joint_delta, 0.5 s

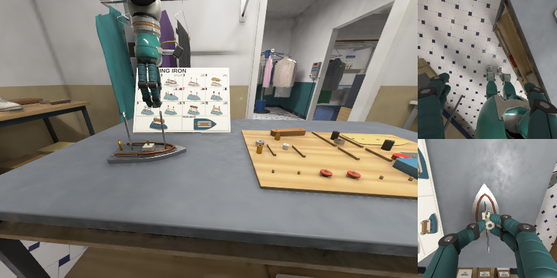R joints 122 -8 116 86 81 91 -5, 523 -287 161, -2 5 -100, -68 73 5, 5, tips 0 -10 145, 12 12 146, -12 11 146. L joints 101 64 -44 119 -62 111 -4, 338 155 308, 0 0 -100, 0 -100 0, 126, tips 0 75 145, 12 -74 147, -12 -74 147. Torso joints 467. Base. Head -52 23. Camera 165 -73 213, 57 -72 -39, -78 -62 0

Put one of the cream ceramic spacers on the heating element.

R491509500500497499489495t500507497i500494498m500494498 B500500500 E501500
